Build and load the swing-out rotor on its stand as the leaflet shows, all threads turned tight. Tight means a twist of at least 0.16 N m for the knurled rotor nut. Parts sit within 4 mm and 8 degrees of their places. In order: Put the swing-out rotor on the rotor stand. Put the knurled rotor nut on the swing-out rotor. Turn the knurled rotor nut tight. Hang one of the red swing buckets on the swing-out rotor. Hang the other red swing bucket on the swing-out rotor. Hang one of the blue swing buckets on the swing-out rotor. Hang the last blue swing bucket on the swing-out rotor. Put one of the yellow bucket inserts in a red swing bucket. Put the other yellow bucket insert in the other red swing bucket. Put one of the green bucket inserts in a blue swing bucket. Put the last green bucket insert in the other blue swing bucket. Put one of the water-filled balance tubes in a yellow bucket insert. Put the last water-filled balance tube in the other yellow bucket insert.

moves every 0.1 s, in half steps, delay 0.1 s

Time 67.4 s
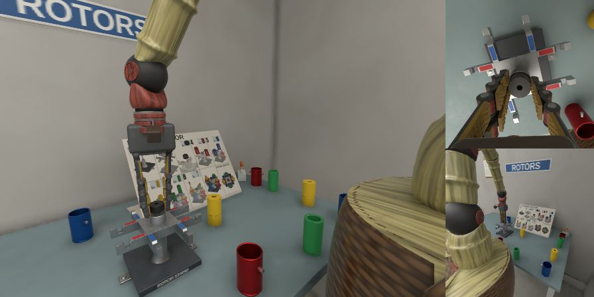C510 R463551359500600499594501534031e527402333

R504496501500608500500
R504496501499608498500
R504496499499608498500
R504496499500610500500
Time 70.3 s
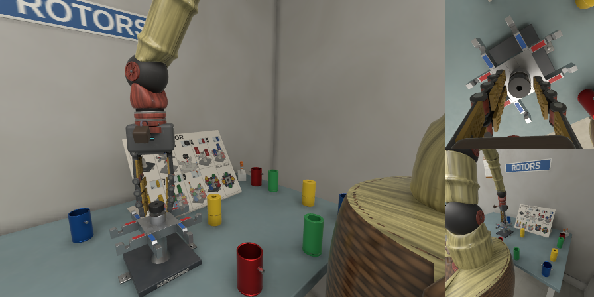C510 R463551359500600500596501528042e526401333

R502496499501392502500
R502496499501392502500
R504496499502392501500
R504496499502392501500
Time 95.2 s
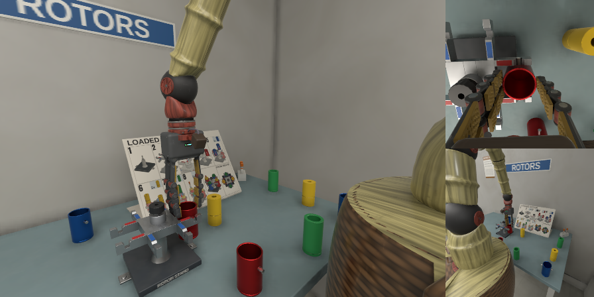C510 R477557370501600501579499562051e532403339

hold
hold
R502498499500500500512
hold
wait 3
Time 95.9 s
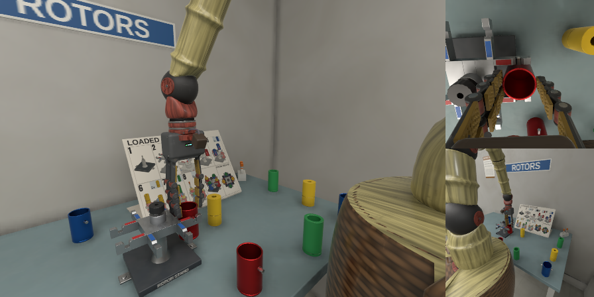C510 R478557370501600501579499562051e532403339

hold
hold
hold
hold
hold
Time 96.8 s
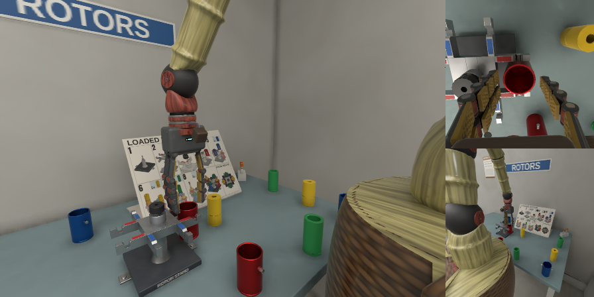C510 R479553369501600501578499562063e534400338

R572482442500494500500
R581492436500494500500
R584502433498494501500
R584508433498494499500
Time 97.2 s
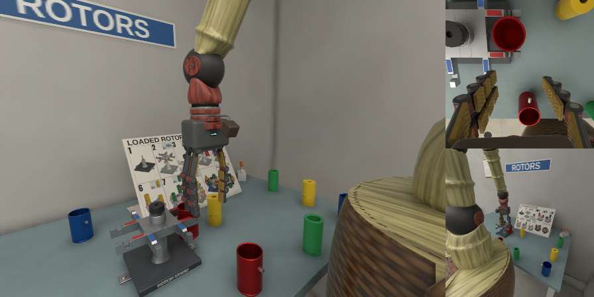C510 R494550357500600501576499565070e545394330

R582516433498494499500
R575522437499494498500
R557526453
R536526472498496501500
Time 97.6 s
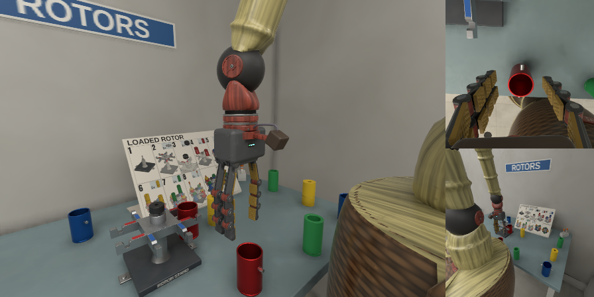C510 R511554343500600501573499569070e553391324

R517516488
hold
hold
hold
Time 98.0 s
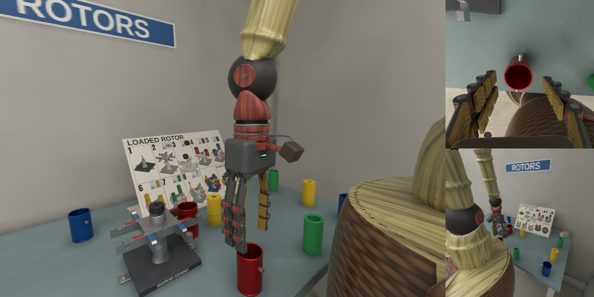C510 R513557341499600500572500570070e552392324

R503496497500508500500
R501498496500516500500
R501506496500518500500
R501514498500518500500
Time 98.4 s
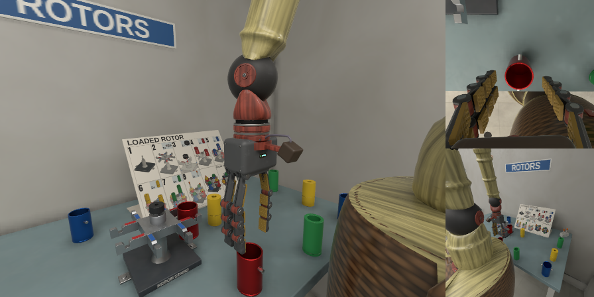C510 R513557340500600500577500564070e552392323

R502522499
R502528499500504500500
R504526499
R504522499500500500476
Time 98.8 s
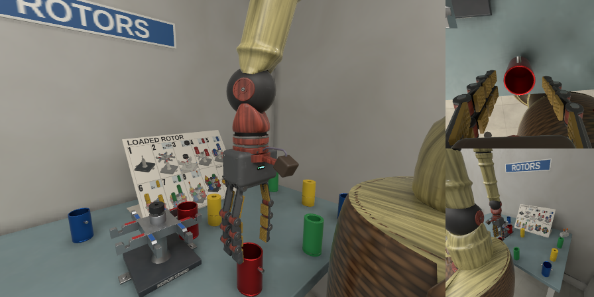C510 R513563340500600500581500559070e547395325

R503514497
R501506498
R502500499
hold
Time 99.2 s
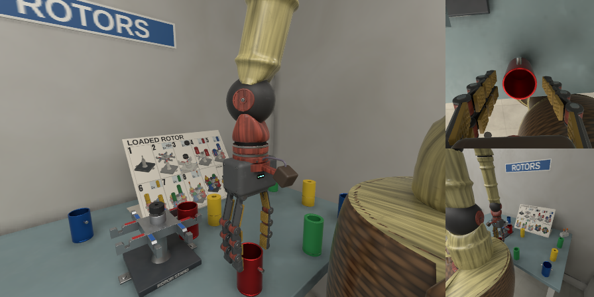C510 R513566340500600500581500559069e544398327

hold
R502498499
hold
hold
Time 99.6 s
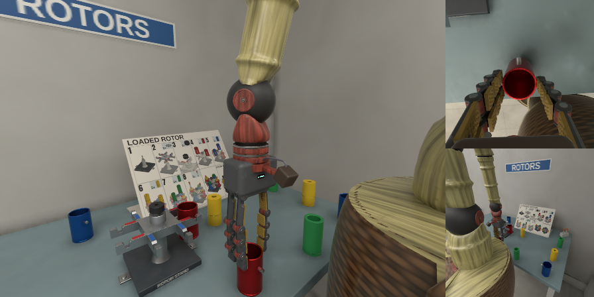C510 R513566340500600500581500559051e544398327

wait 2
R501478498
R499456496
R488428493
R476414489500498500500
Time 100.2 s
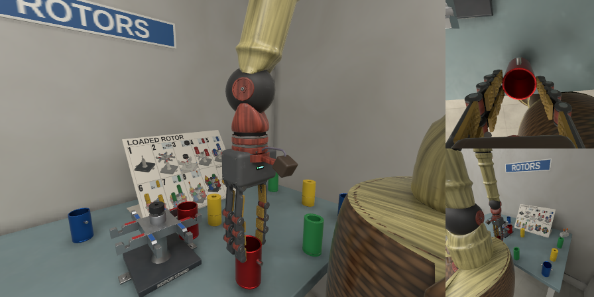C510 R513560340500600500581500559051e548395325

R456412484
R440420483
R424432485
R415442488498498501500
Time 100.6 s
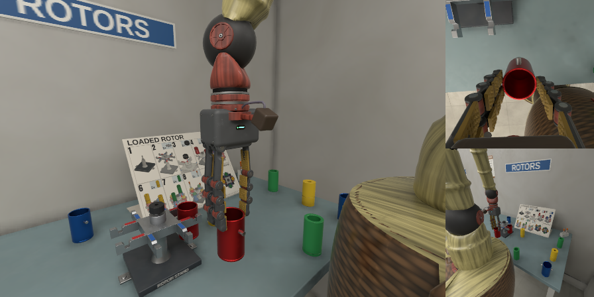C510 R502543337500600501580499559051e557387318

R408454492
R405462497
R406472506
R403478511501498502500
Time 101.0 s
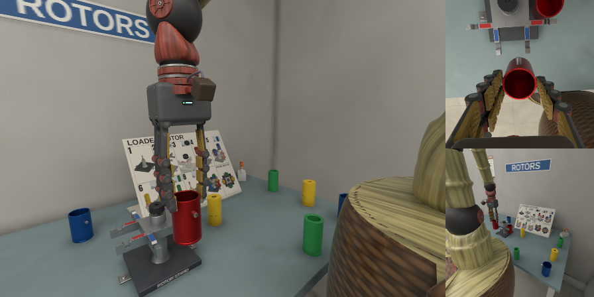C510 R482534336501600500580499560051e551387318

R403486519
R406492527501498502500
R410500534
R419508535
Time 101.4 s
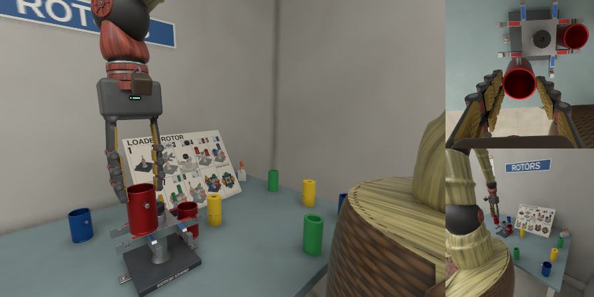C510 R460533341501600500579499561051e537392321

R442516528501498502500
R466516519
R488508510
hold
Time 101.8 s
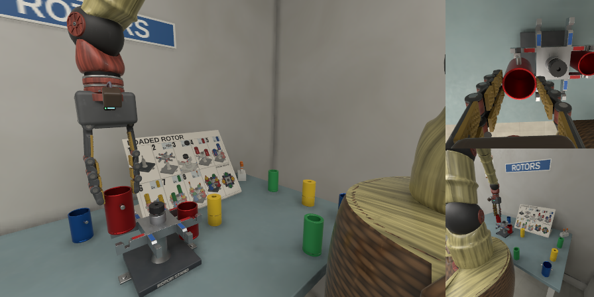C510 R448537346501600500579499562051e526399325

hold
hold
R500502500
R498508501500498500500
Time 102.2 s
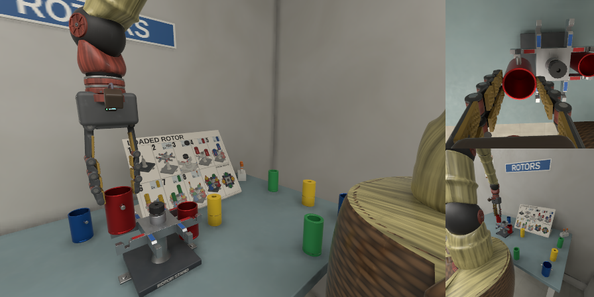C510 R449537346500600500578500562051e526399325

R501514502
R502518501
R504526499
R504536499
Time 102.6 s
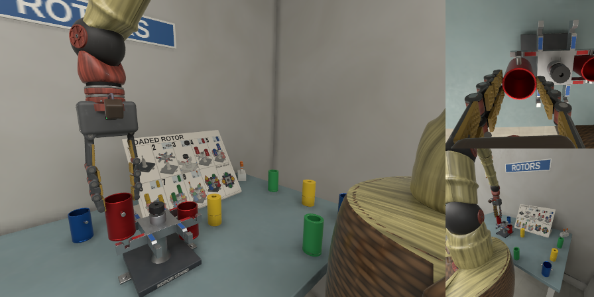C510 R448541347501600500578499563051e524401326

R504544499
R504546499
R502538499
R504528499
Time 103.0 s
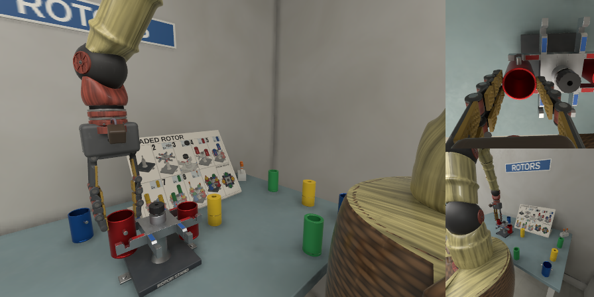C510 R448551347501600500578499563051e519405327

R504518499
R504512499
R502508499
R501504498
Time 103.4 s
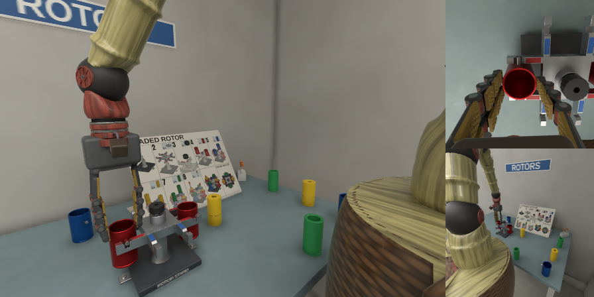C510 R448556347500600500578500563051e517408328

R501500498
hold
R504496499
hold
R504498499500500500512
hold
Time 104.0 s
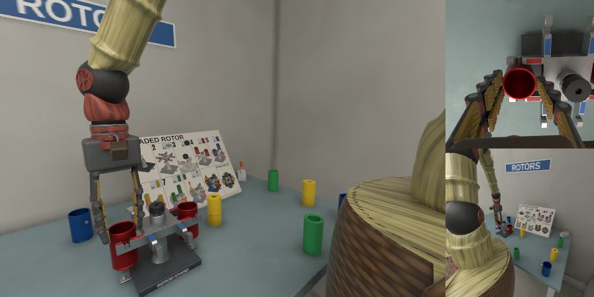C510 R448557347500600500578500563051e516409328

hold
hold
R502496499
hold
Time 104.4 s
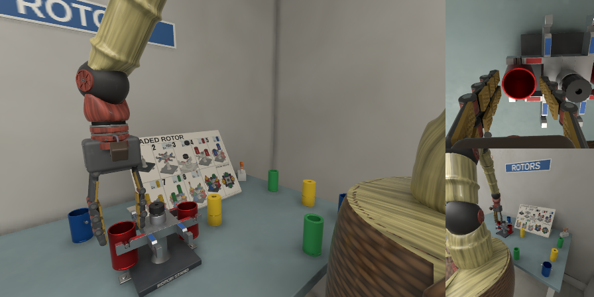C510 R448557347501600500578499563063e516409328

hold
hold
R504474499500500500507
R509450502
R528430508
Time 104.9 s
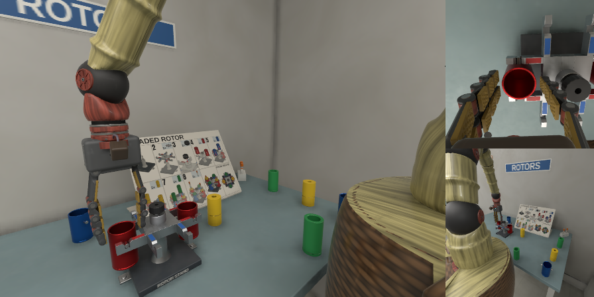C510 R448556347501600500578499563063e517408328

R553426515
R575434525500498500500
R591452531
R600468532
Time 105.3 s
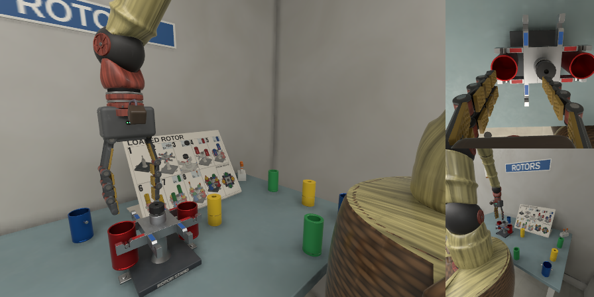C510 R458541350500600500578500563070e530398327

R602478534
R604486533
R605492535
R605494535
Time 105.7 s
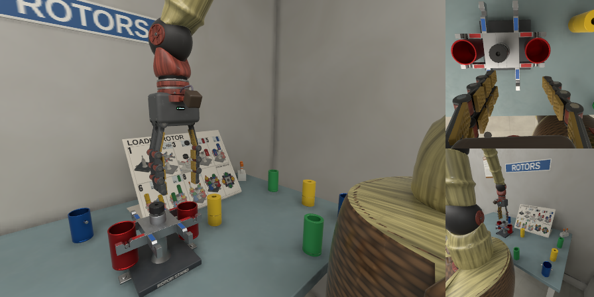C510 R479537358500600500577501563070e545391327

R605498535501498498500
R607502534
R605504535
R605504537
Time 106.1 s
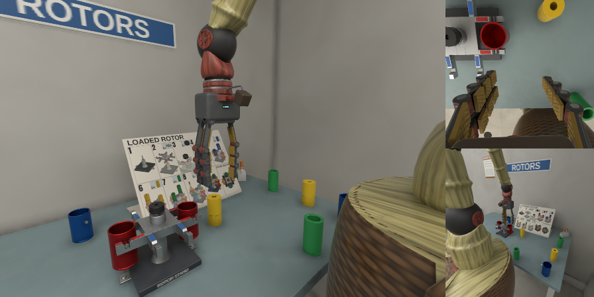C510 R501537365500600500577501564070e558387327

R605506537
R607510534
R607512534501498498500
R605512535
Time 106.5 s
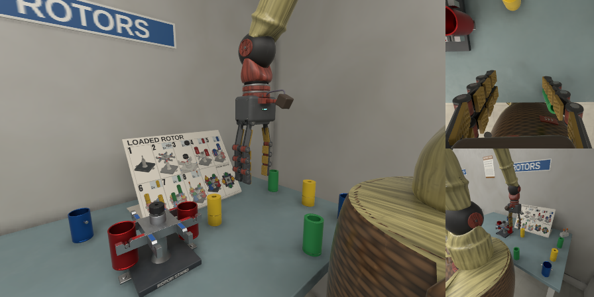C510 R523538373499600499577501564070e567386328

R605512535
R605514535
R605516537
R607518534
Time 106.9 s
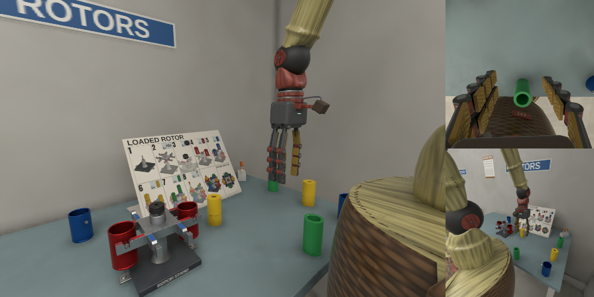C510 R545541381499600499576501565070e574386330

R607520534503498497500
R605520535
R605522535
R605524535
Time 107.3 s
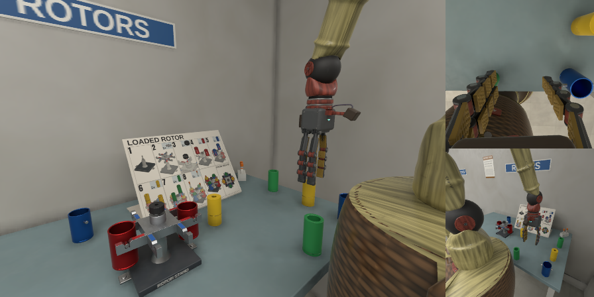C510 R566546388498600500576501565070e579387335

R605524535
R602526534
R595530532501498496500
R572530522
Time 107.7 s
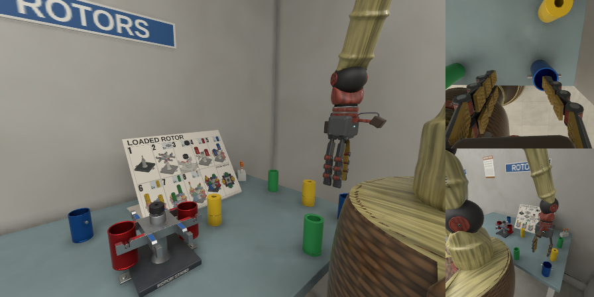C510 R588551396498600500576501566070e587391345

R548524515
R523512506
R507502502
R499498498
